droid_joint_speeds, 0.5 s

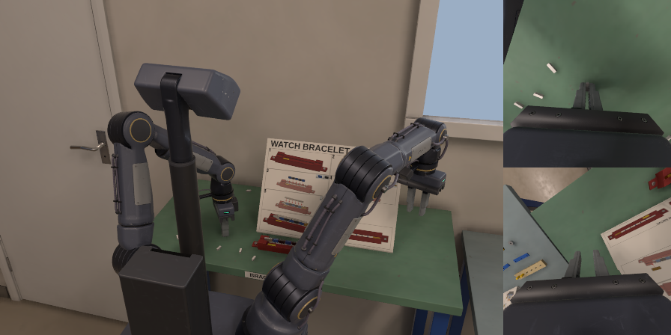R joints 32 8 7 77 -19 87 -1, 383 -473 180, 0 0 -100, 41 91 0, 23. L joints -31 24 -6 114 -20 52 -19, 373 83 14, 0 0 -100, 85 53 0, 5. Torso joints 484. Base. Camera -766 -379 887, 84 27 -47, 29 -96 -3

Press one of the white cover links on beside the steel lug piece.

[0.00, 0.00, 0.00, 0.00, 0.00, 0.00, 0.00, 0.79, -0.05, -0.09, 0.08, -0.11, 0.03, 0.23, -0.10, 1.00, 0.000, 0.000, 0.000, 0.000]
